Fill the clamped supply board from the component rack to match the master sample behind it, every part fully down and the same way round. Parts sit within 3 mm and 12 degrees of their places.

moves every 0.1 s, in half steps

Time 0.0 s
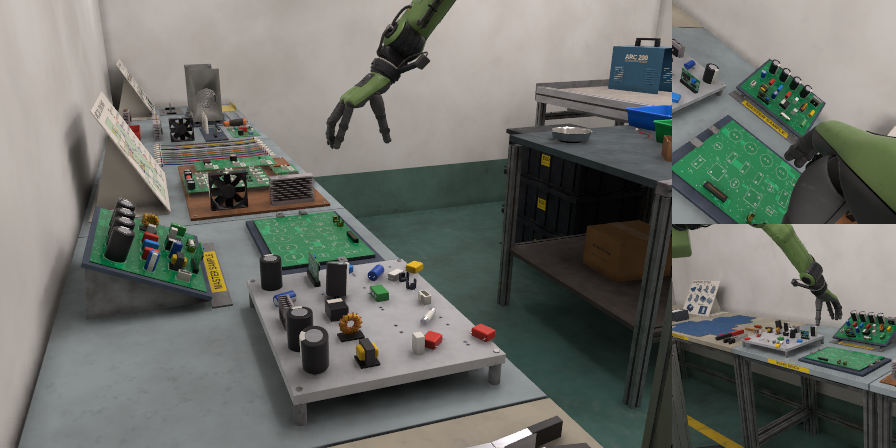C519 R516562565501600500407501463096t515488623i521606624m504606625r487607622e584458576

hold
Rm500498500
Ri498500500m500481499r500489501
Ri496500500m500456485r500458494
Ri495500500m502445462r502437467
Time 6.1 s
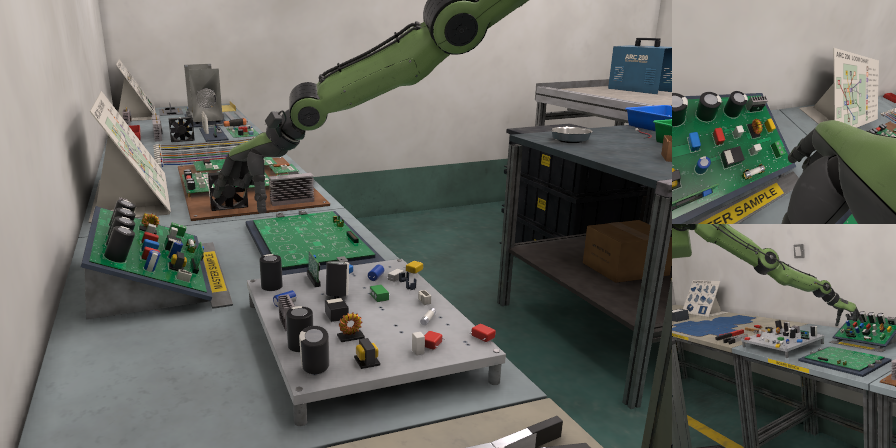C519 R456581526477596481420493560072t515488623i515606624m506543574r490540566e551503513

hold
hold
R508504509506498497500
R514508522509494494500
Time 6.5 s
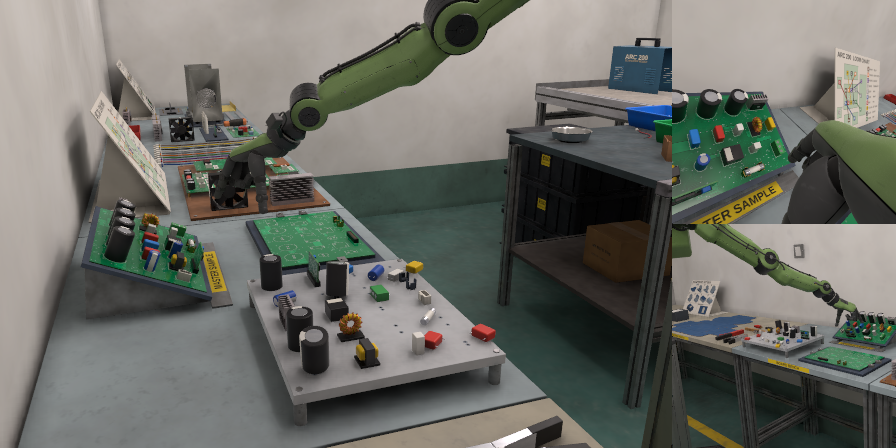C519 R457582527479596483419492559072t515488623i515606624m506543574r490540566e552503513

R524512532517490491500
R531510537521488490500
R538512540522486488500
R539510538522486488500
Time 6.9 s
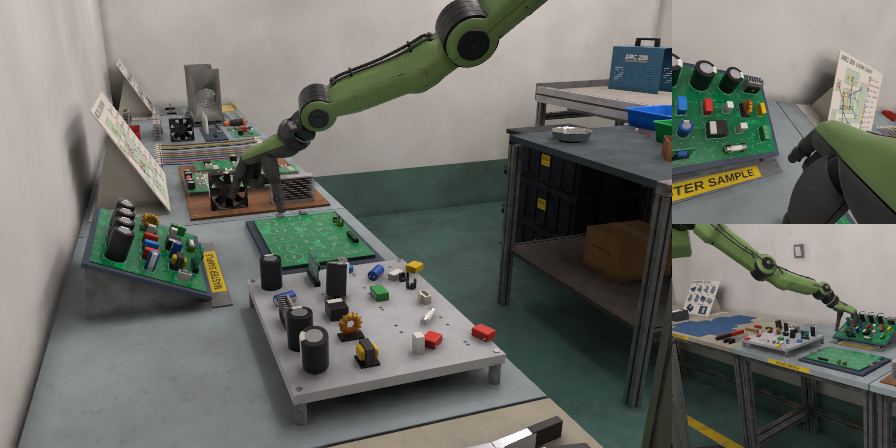C519 R464584535487599496414491550072t515488623i515606624m506543574r490540566e558508518

R539508534522484488500
R538508532522484486500
R538504528522484486500
R541502523520484486500
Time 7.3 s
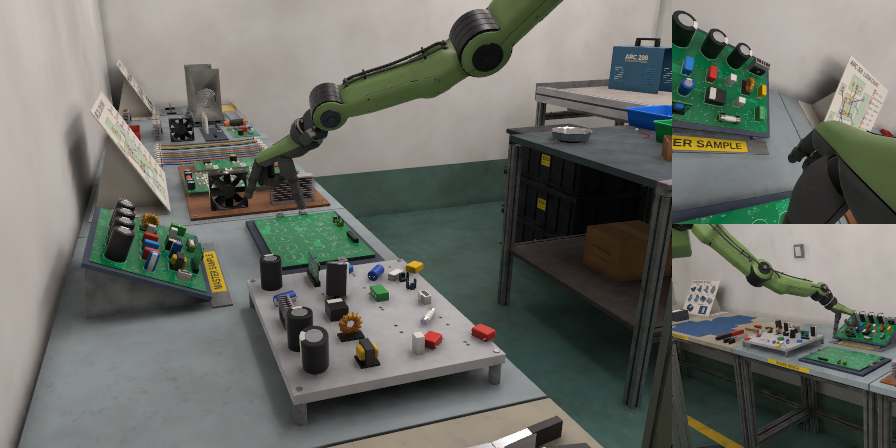C519 R472586542496599511408492538072t515488623i515606624m506543574r490540566e565513524

R543500523520484486500
R545498524520484486500
R545494522520484486500
R544494520520484486500
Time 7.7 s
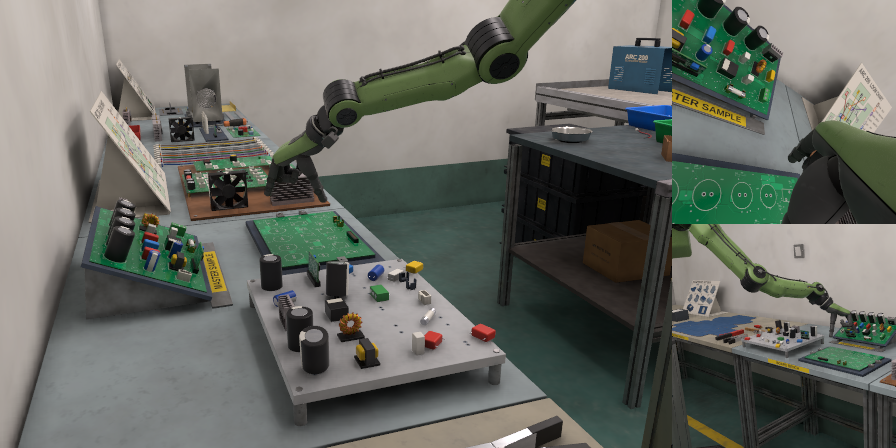C519 R482585547504597525404497527072t515488623i515606624m506543574r490540566e573516530

R544492516519484484500
R547494514519484484500
R548494509519482484500
R547494510518482485500
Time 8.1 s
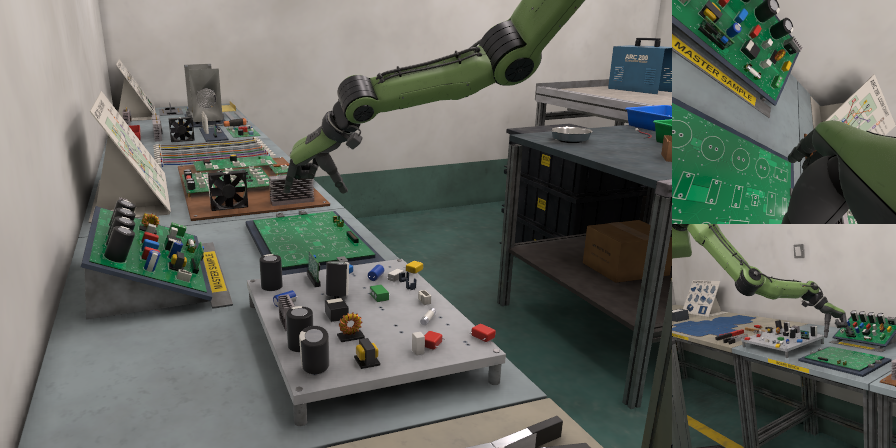C519 R492583551510591540401505514072t515488623i515605624m506543574r490540566e581518536

R540492509516484487500
R536492506514488487500
R527494501508492490500
R516496501505494495500
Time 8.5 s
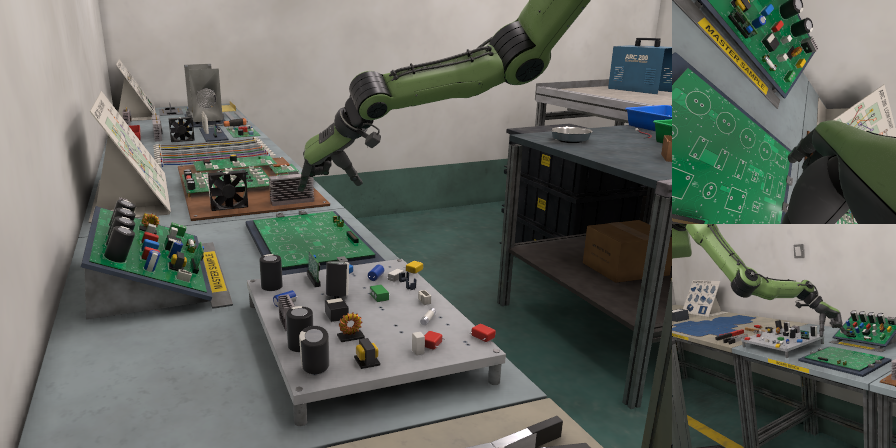C519 R499582552513587548401511507072t515488623i515606624m506543574r490540566e587518540

R508498501504496497500
hold
hold
hold
R503502485498498498500
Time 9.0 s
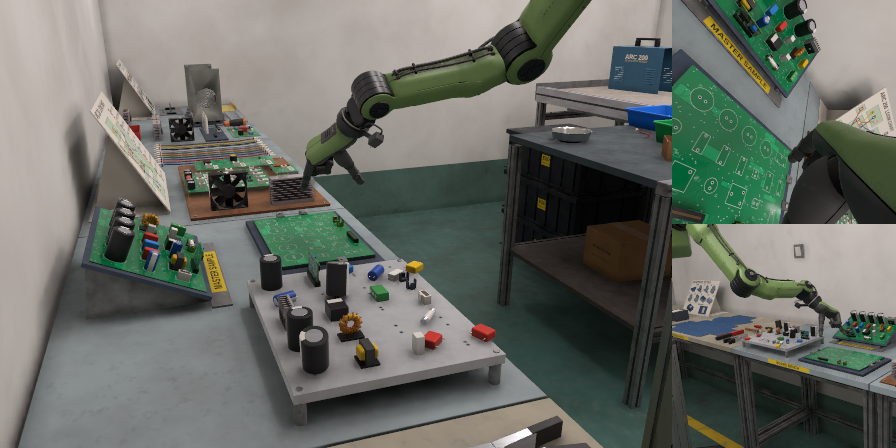C519 R499581553513586549401512506072t515488623i515606624m506543574r490540566e588518541

R506502468498496498500
R513504447493492497500
R518506430491490498500
R522508421491490496500
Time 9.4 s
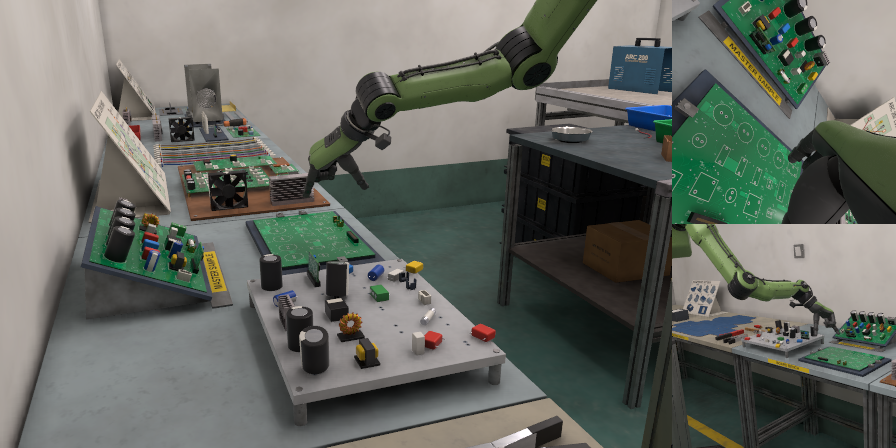C519 R501582543512588547401513501072t515488623i515606624m506543574r490540566e590521538

R522506421491490496500
R524504422491490496500
R526504422489490496500
R528500420489490498500
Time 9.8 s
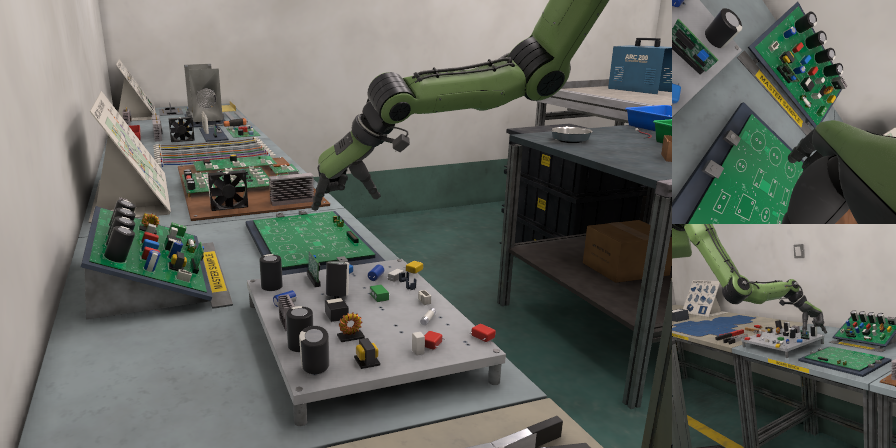C519 R506583526511590542402516492072t515488623i515606624m506543574r490540566e594525533

R530496419489490498500
R532494421489490498500
R533492425489490496500
R531490433489492498500
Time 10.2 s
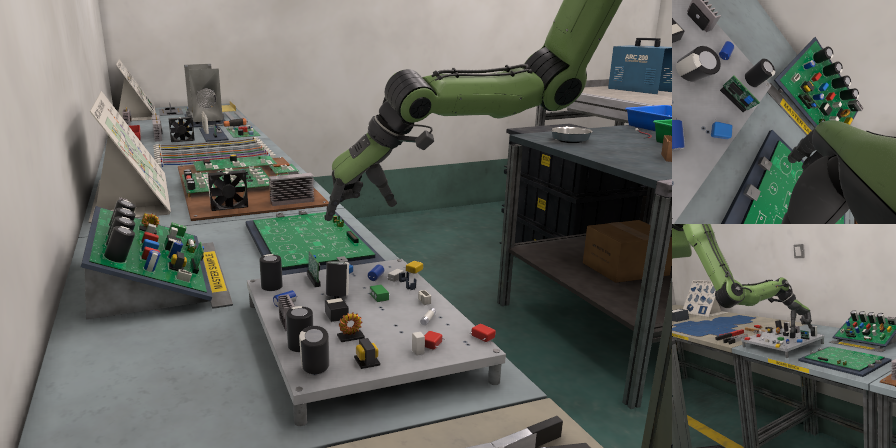C519 R513582510510593535403517484072t515488623i515606624m506543574r490540566e599529527

R526490444491494498500
R519494460493496497500
R509496472496496499500
R503498485
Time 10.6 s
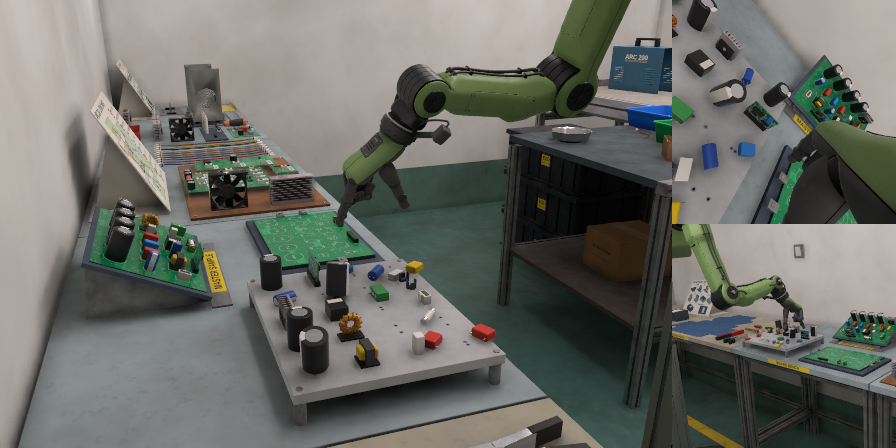C519 R517580501510594531404517479072t515488623i515606624m506543574r490540566e602531523

hold
hold
hold
R487498494
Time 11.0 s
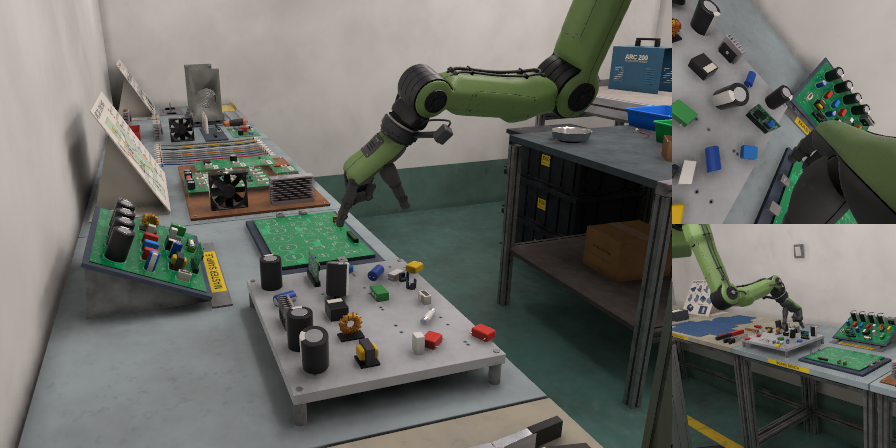C519 R517580501510595531404517479072t515488623i515605624m506543574r490540566e602531523

R469494487498498502500
R451494476499496504500
R438494471497494505500
R431492466497492507500
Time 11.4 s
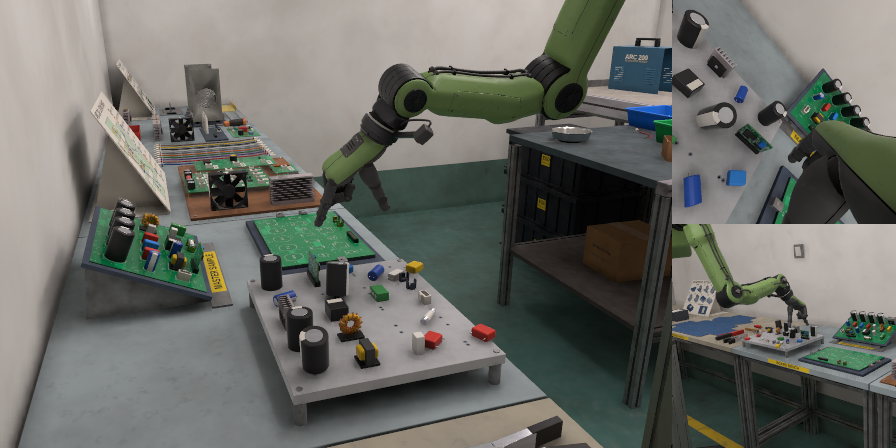C519 R506579496506595530404514476072t515488623i515606624m506543574r490540566e595531517

R433492466497492507500
R437492465497494505500
R441494464497494505500
R440496460496492503500
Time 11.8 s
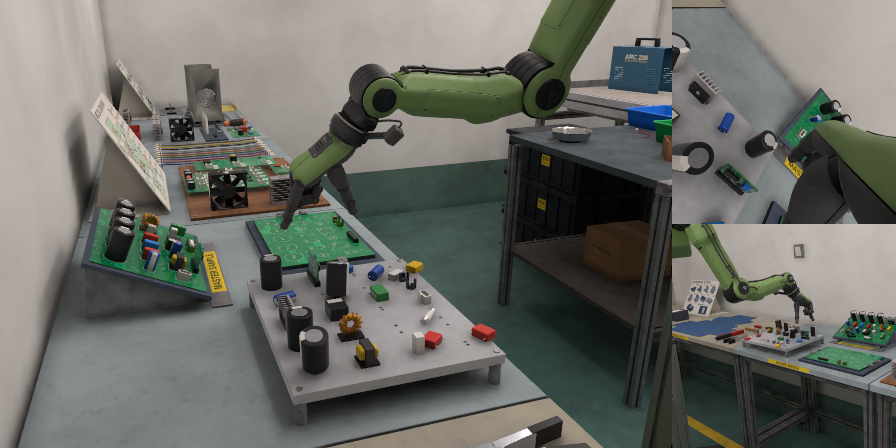C519 R493578488502596528405510470072t515488623i515606624m506543574r490540566e585529509

R439496458498490502500
R444494459498492502500
R455494464498492500500
R469496473
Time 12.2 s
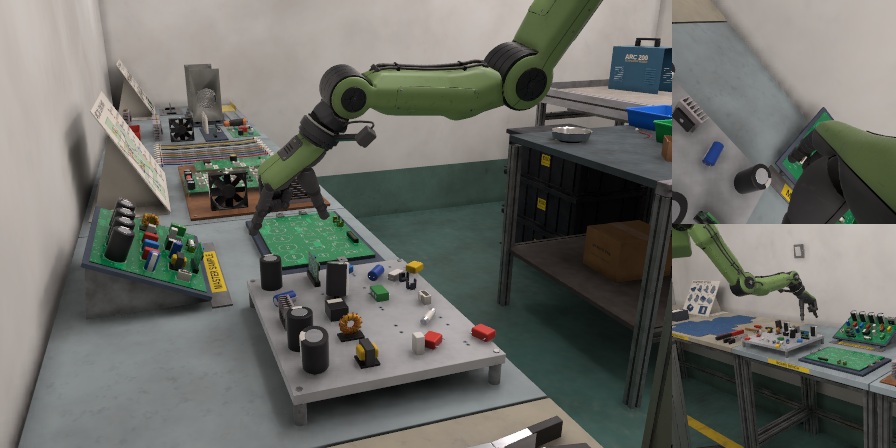C519 R482577480500596527407510465072t515488623i515606624m506543574r490540566e574524500

R482498481498496502500
R492500491
hold
hold
hold
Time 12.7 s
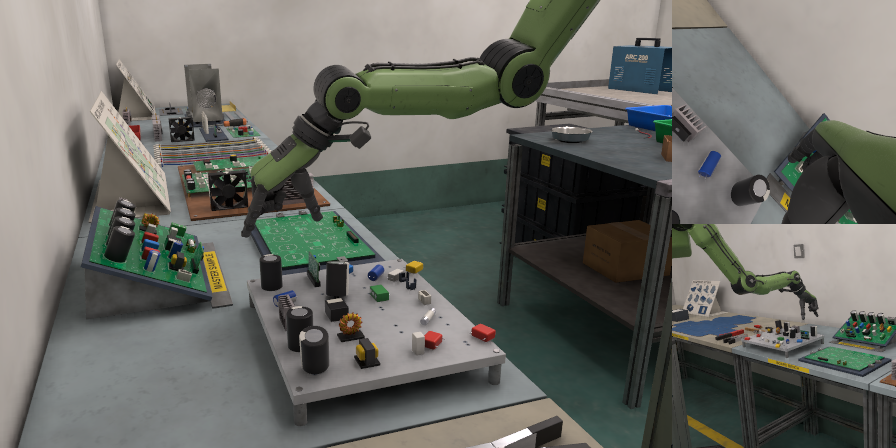C519 R480577478499596526407509464072t515488623i515606624m506543574r490540566e572523498

R501500486500498500500
R502502469498494500500
R507504450496490501500
R514504434496486499500
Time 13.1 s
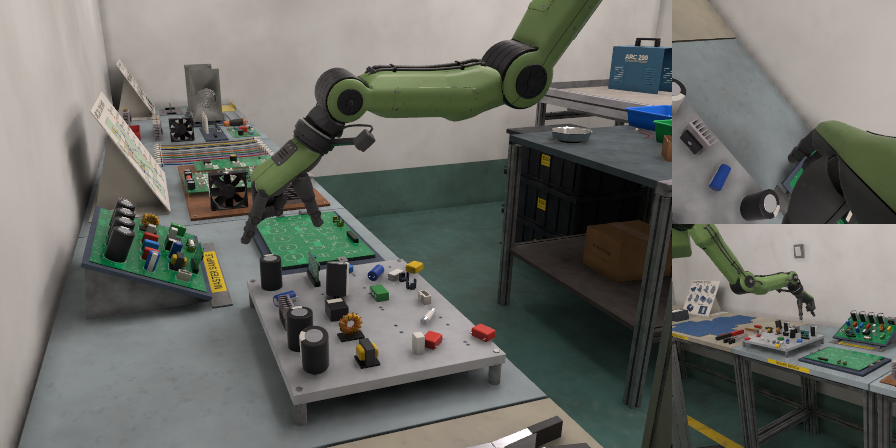C519 R481578471497597524409508458072t515488623i515606624m506543574r490540566e572523495

R517504428496486499500
R517504428494486501500
R517504428494486501500
R517502428494486501500
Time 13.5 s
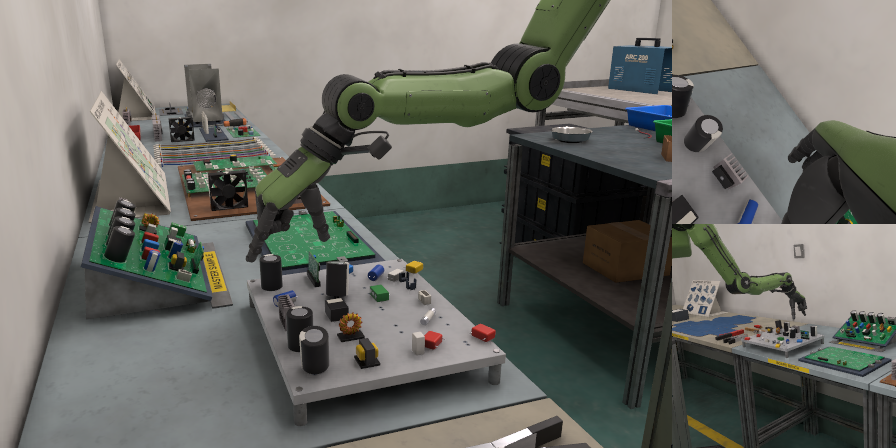C519 R484578456495598520414506449072t515488623i515606624m506543574r490540566e574524488

R519500427494486501500
R522498429494486501500
R519498438494486501500
R515498446496490501500
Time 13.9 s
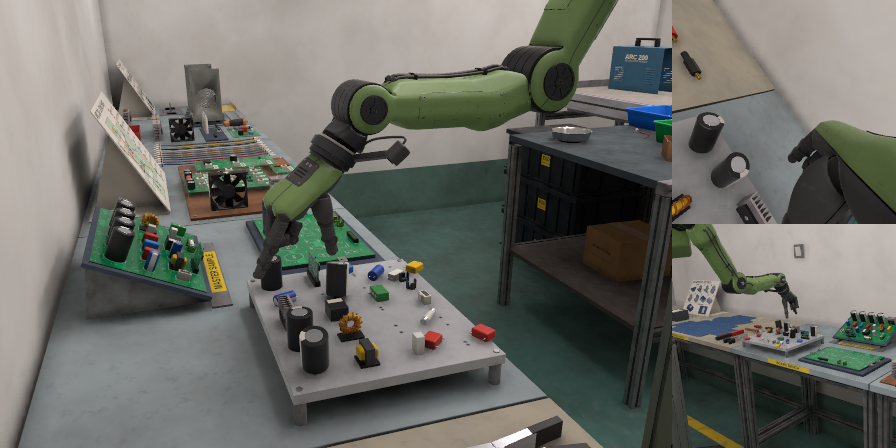C519 R488578442492598516420503441072t515488623i515606624m506543574r490540566e577524481

R511500459496492501500
R507498472
R503500485498498500500
hold
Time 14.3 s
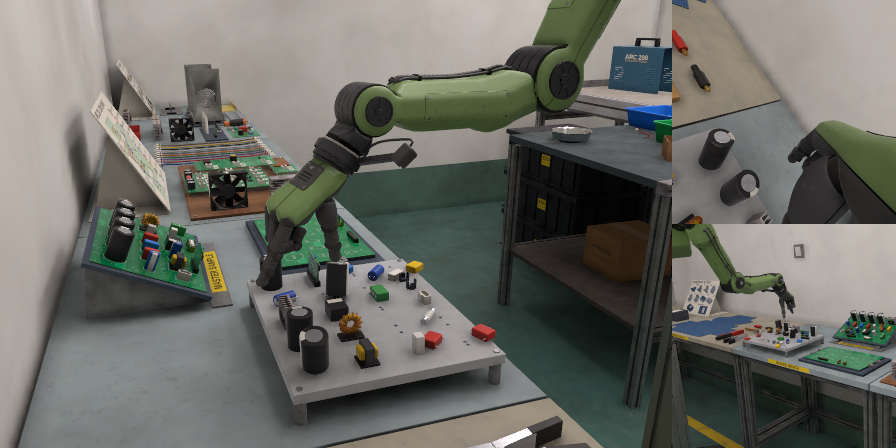C519 R489578437492599514421502438072t515488623i515606624m506543574r490540566e577523478

hold
hold
R515504505
R530506511498502500500
R552506517496502503500
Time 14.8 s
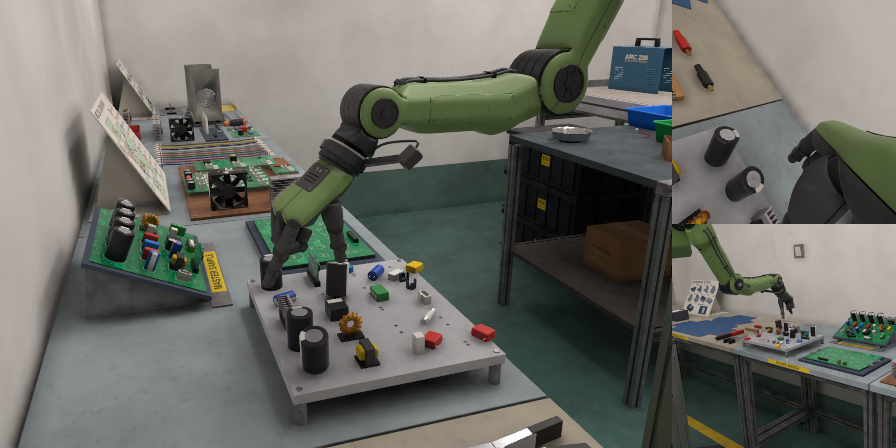C519 R492579438492599513421502439072t515488623i515606624m506543574r490540566e580525479

R565502523496502503500
R574508527496504501500
R572514529498504498500
R572522527499502494500
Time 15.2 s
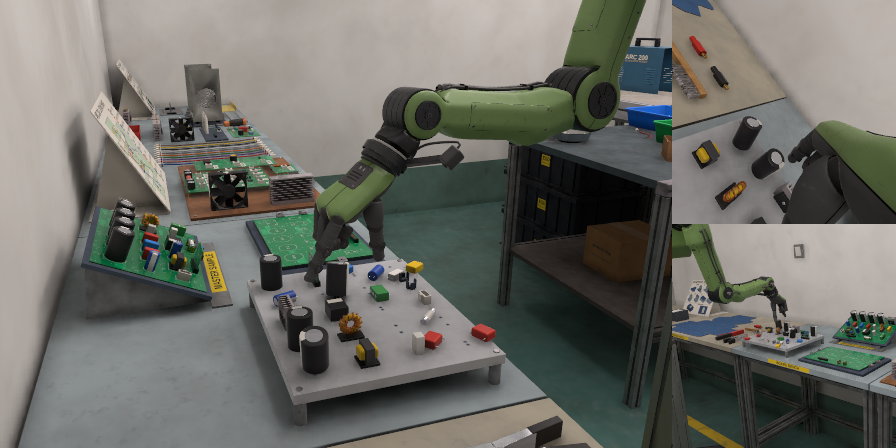C519 R506580443491599511420499440072t515488623i515606624m506543574r490540566e596532484

R568522526501502494500
R561516523501502494500
R553510521501502494500
R539506513
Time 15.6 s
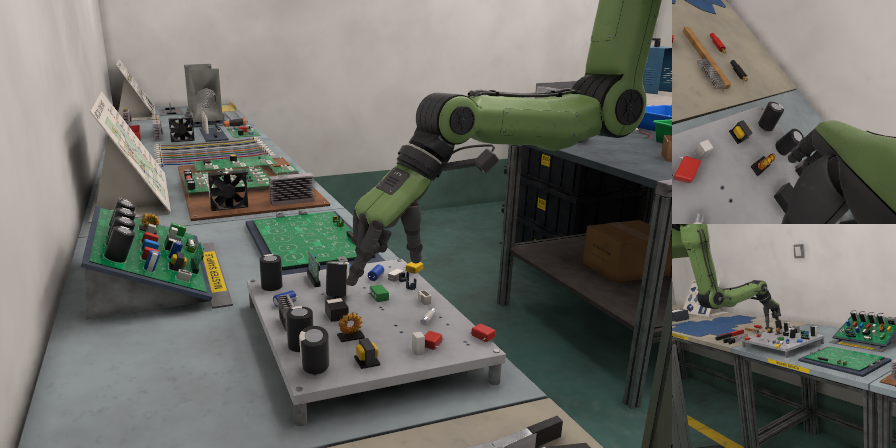C519 R519584449495599511419503441072t515488623i515606624m506543574r490540566e607535488

R526504509
R513502504
R504502501
hold
R500500500
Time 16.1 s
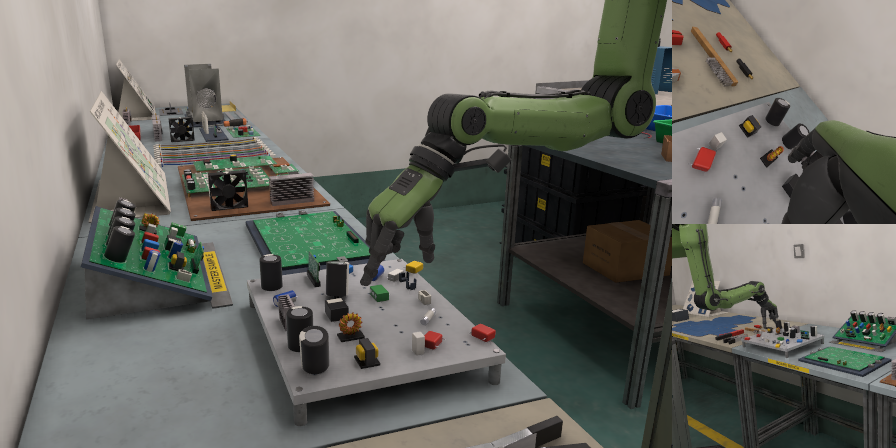C519 R523584450496599511419503441072t515488623i515606624m506543574r490540566e610536489

R500496500t500504501i500496501
R498482502498502498500t500512501i500489501
R496464503498506498500i500489501
R495440505496508499500t500513500i500487500
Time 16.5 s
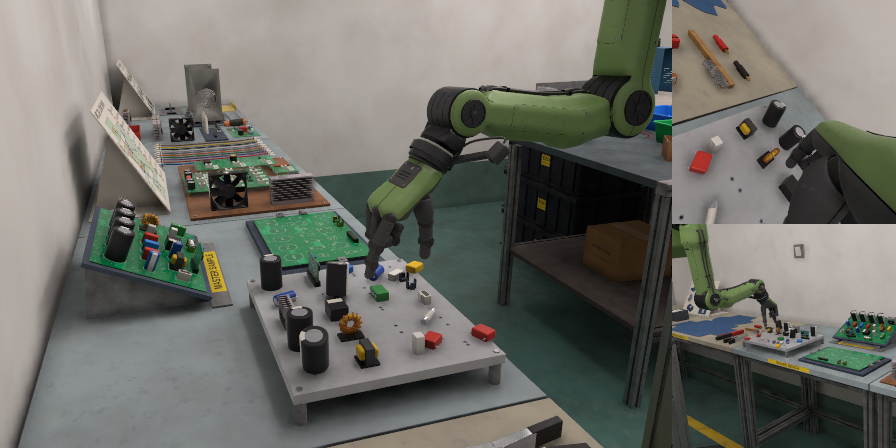C519 R523581450497599510418503443057t515498624i516595625m506543574r490540566e610536489

R494426509496510499500t500512500i500487500
R494418513494514499500t500514500i500487500
R493416516494516499500t500514500i500488500
R491416518491518498500t500508500m500500499r500500499
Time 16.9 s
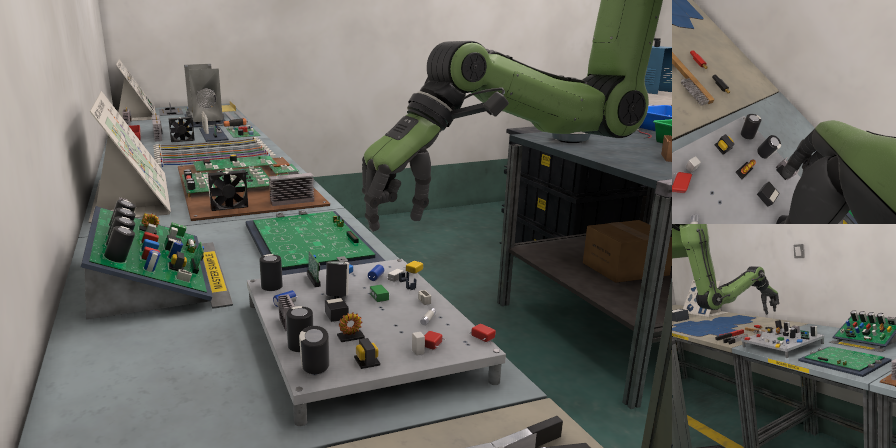C519 R522564452498600506413501451033t515513624i516580625m506543574r490540566e608535490

R489418518491520498500t500501500i500498500m501500500r501500500
R490422522491524498500t500502500i500498500m500500501r501500500
R489424528490526500500t500507499i500491499m500500499r500500499
R487432531488528500500t501518497i502480496m500500497r499500497
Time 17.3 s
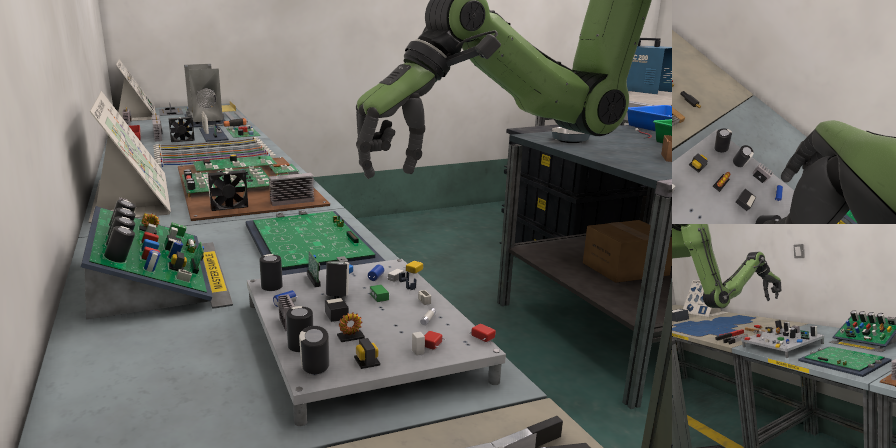C519 R520548457499600499406499466026t515518624i516574625m506543574r491540566e601535493

R486442533488530502500t500503500i500498500m500501500r499500500
R488452533488530500500t500495501i499508501m500500502
R489458530488530502500m500500502
R489464530488528502500
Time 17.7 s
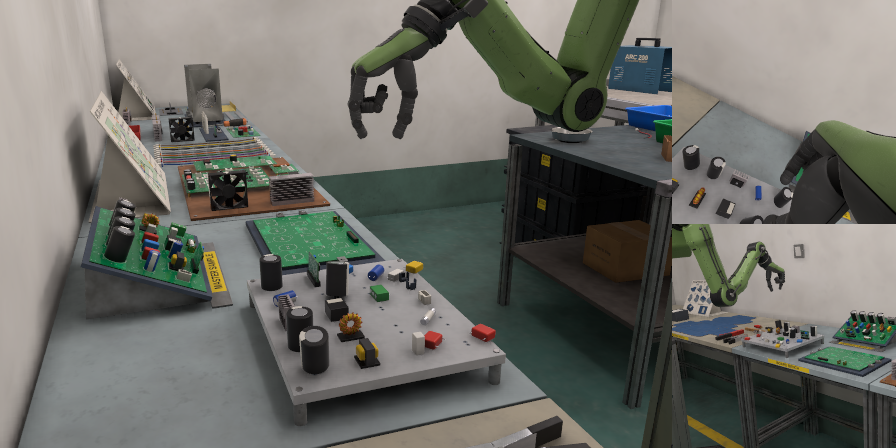C519 R517537463497600491401496487023t515520624i515574625m506544574r490540565e595533499

R489472530489528504500
R489482530487528504500
R491490530485528505500
R491494530485528505500
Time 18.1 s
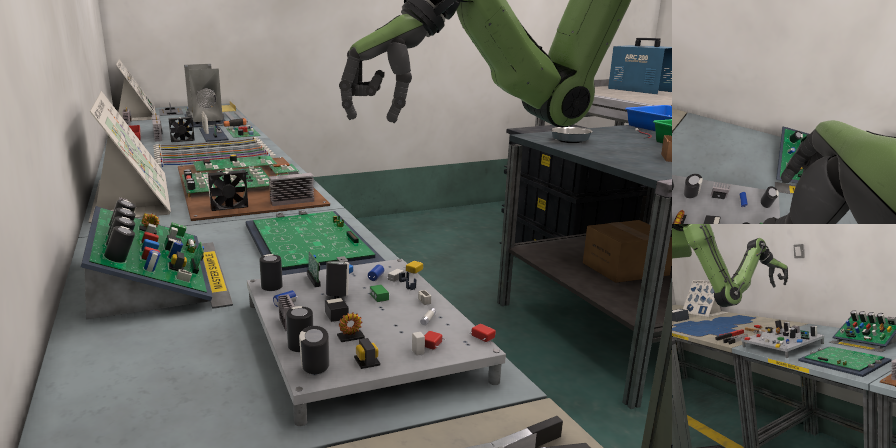C519 R515532469491598482401493508026t515519624i515575625m506544574r490540566e594532506

R489496530485526505500
R487498531485526505500
R487500531483526505500
R489500530483526507500
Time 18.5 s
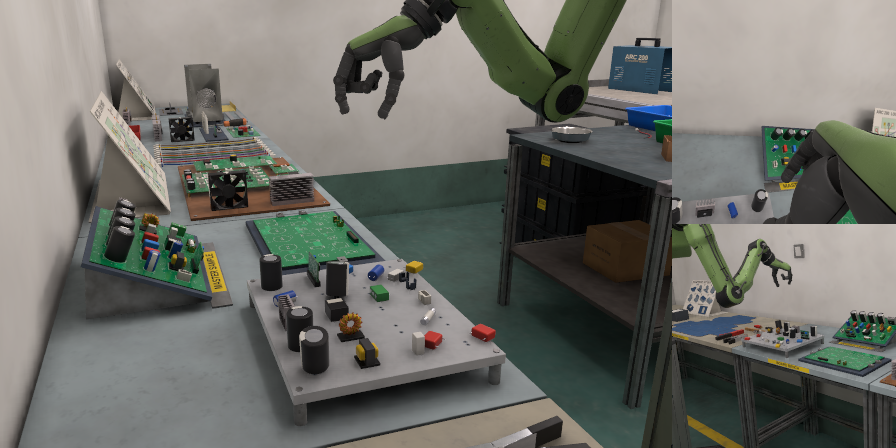C519 R512532475483595473404491528026t515519624i515575625m506544574r490540566e594531514

R492502532481526508500
R490500532481524508500
R488502533481524508500
R486502533481524508500
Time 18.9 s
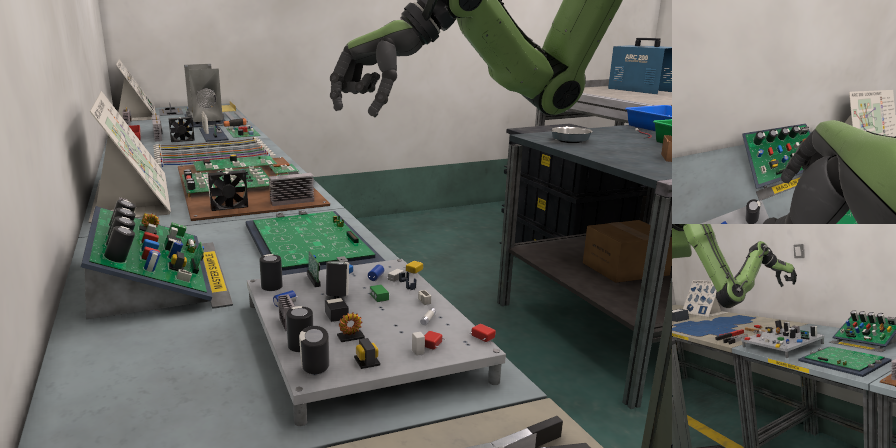C519 R509532481473589464412491546026t515519624i515575625m506544574r490540566e597529524

R486504533479522508500
R490502532479522510500
R492502534477520508500
R493502530479518508500
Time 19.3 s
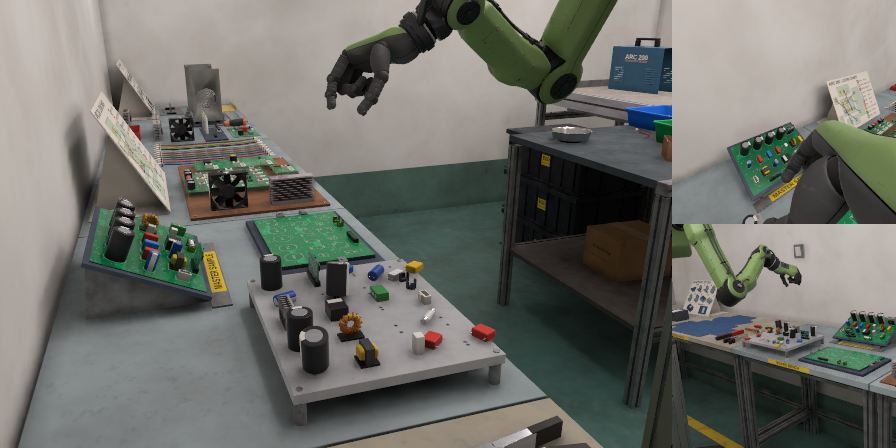C519 R506532487461581456421495561026t515519624i515575625m506544574r490540566e599526535

R493502526483514507500
R493502518487510504500
R494502511492508501500
R497500507496504501500
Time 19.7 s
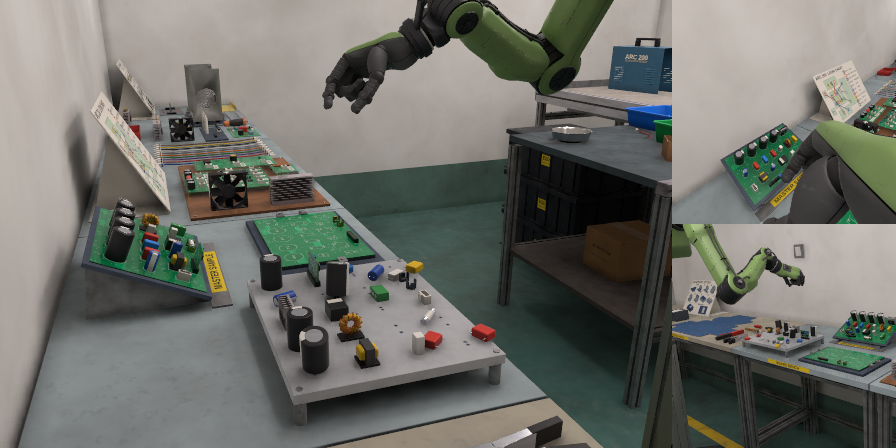C519 R505533491455575452426499567026t515519624i515575625m506544574r490540566e601523540

hold
hold
hold
R500502500
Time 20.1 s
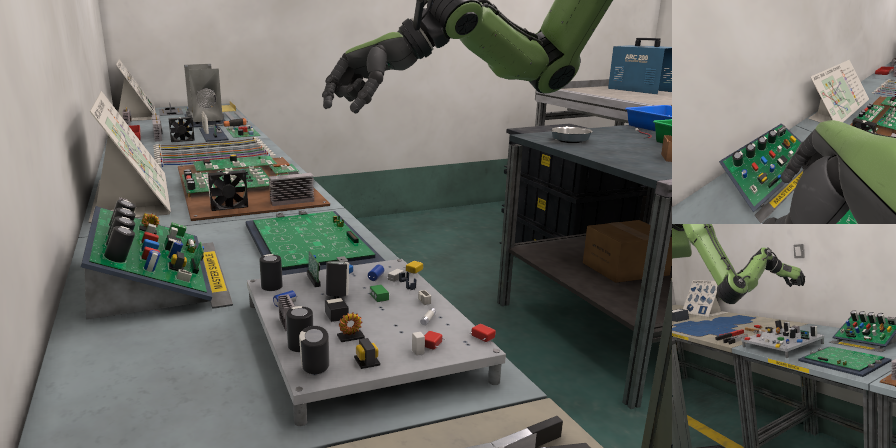C519 R505532491454575452427499568026t515519624i515575625m506544574r490540566e601522541

R500508498e500508500
R500518498e500520500
R500528500e500532500
R500538500e500538500
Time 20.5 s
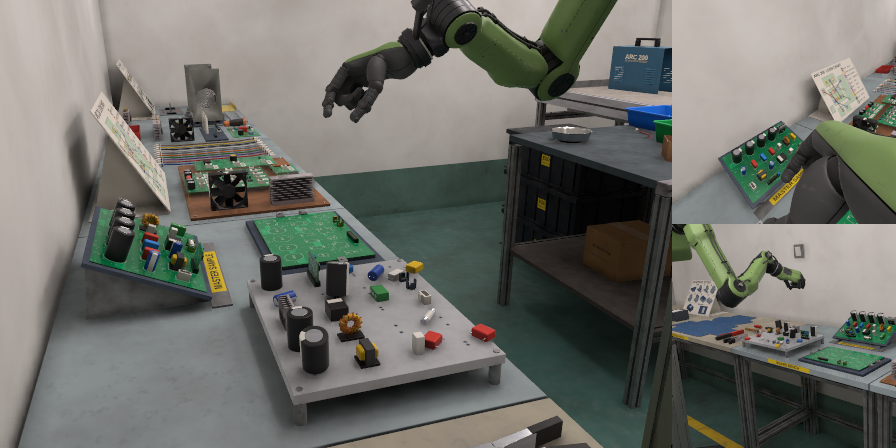C519 R505537491454575452426499568026t515519624i515575625m506544574r490540566e601526541

R500546500e502544500
R502554498e504546499
R502556498e504548499
R500552498e504546499
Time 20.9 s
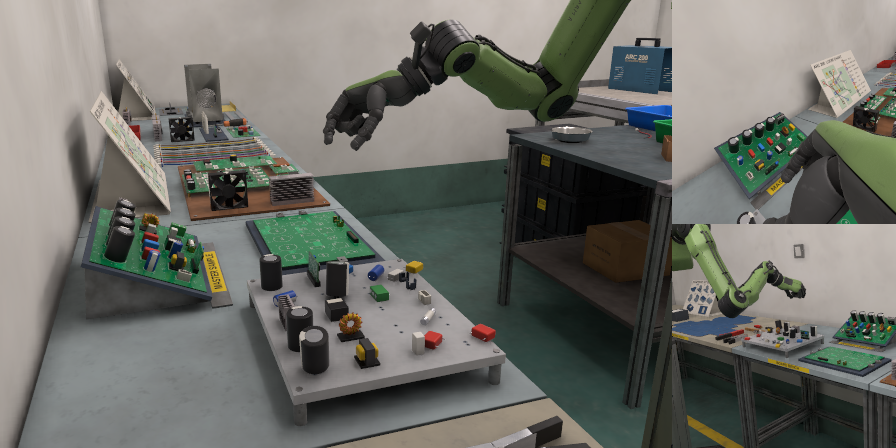C519 R505548491455575451426499567026t515519624i515575625m506544574r490540566e601536541

R500546500e500544500
R500544500e500546500
R502548500e502546500
R500548498e502546500
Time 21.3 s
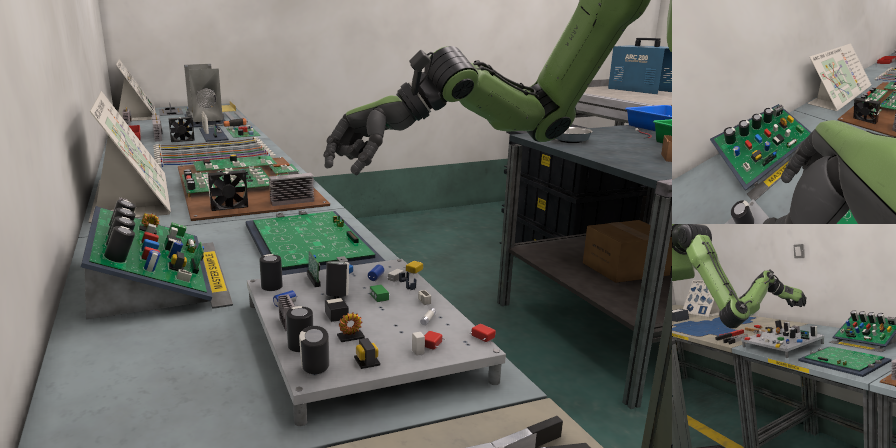C519 R505558491455575451426499567026t515519624i515575625m506544574r490540566e601545541

R500548498e502546500
R500546498e500546500
R502546500e500546500
R502546500e500546500
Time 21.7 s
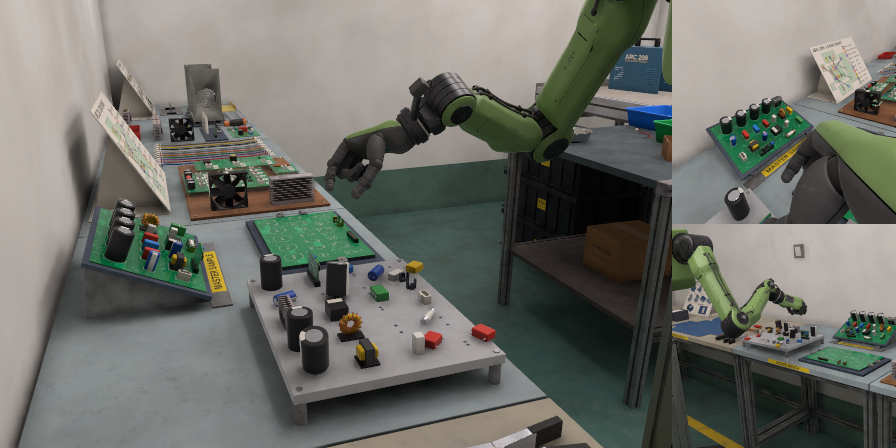C519 R505568491455575452426499568026t515519624i515575625m506544574r490540566e601555541

R500548500e502546500
R500548498e500546500
R500548498e500546500
R500546498e500546500
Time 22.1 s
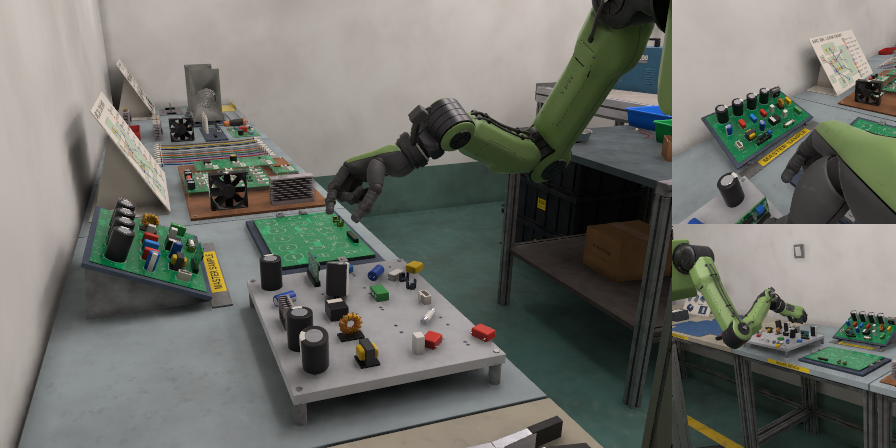C519 R505578491455575451426499567026t515519624i515575625m506544574r490540566e601565541

R500546500e500546500
R502548500e502546500
R502548500e502546500
R500544498e500546500
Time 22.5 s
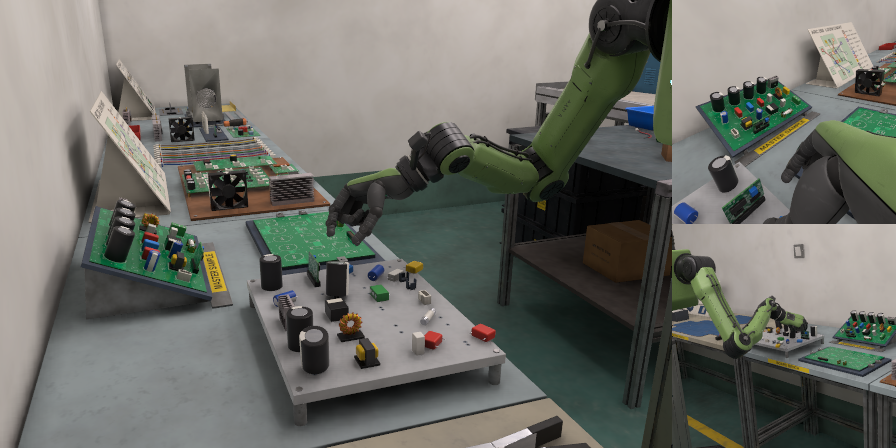C519 R505588491455575452426499568026t515519624i515575625m506544574r490540566e601575541

R500536498e496544499
R500526498e496536499
R500516500
hold
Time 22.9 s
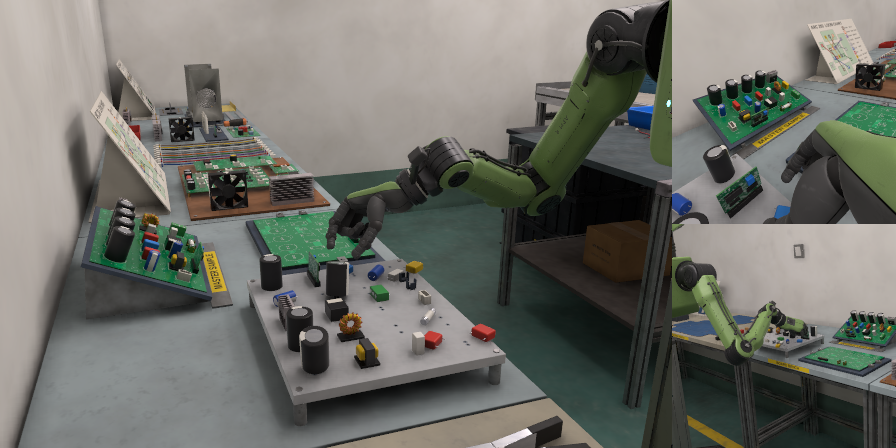C519 R505592491454575452426499568026t515519624i515575625m506544574r490540566e601583541

hold
hold
hold
R500504500
R500508498
